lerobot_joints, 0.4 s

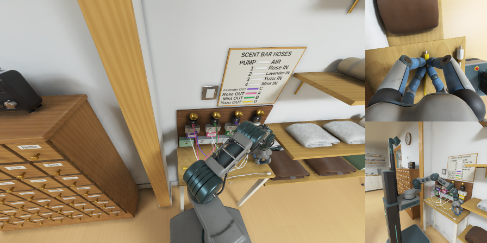R joints -20 80 63 66 11 39 166, 440 -441 21, -4 -25 -97, -59 79 -18, 10, tips 0 -15 158, 16 0 158, 0 14 157, -14 0 157. Torso joints 551. Base. Camera 23 154 811, 75 -8 -66, -11 -99 0
{"j1.pos": -20.2, "j2.pos": 80.2, "j3.pos": 63.4, "j4.pos": 66.2, "j5.pos": 11.3, "j6.pos": 38.5, "j7.pos": 165.9, "grip.pos": 6, "thumb_x.pos": 0.0, "thumb_y.pos": -14.9, "thumb_z.pos": 158.2, "index_x.pos": 15.6, "index_y.pos": 0.0, "index_z.pos": 158.2, "middle_x.pos": 0.0, "middle_y.pos": 14.1, "middle_z.pos": 157.4, "ring_x.pos": -13.7, "ring_y.pos": 0.0, "ring_z.pos": 157.4, "t1.pos": 550.8, "forward.pos": 0.0, "left.pos": 0.0, "turn_left.pos": 0.0}

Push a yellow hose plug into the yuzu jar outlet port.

{"j1.pos": -20.1, "j2.pos": 80.1, "j3.pos": 64.0, "j4.pos": 66.1, "j5.pos": 11.4, "j6.pos": 38.1, "j7.pos": 165.8, "grip.pos": 0, "thumb_x.pos": 0.0, "thumb_y.pos": -15.4, "thumb_z.pos": 156.9, "index_x.pos": 16.2, "index_y.pos": 0.0, "index_z.pos": 156.8, "middle_x.pos": 0.0, "middle_y.pos": 7.0, "middle_z.pos": 157.8, "ring_x.pos": -7.0, "ring_y.pos": 0.0, "ring_z.pos": 157.7, "t1.pos": 550.5, "forward.pos": -0.1, "left.pos": 0.0, "turn_left.pos": 0.0}
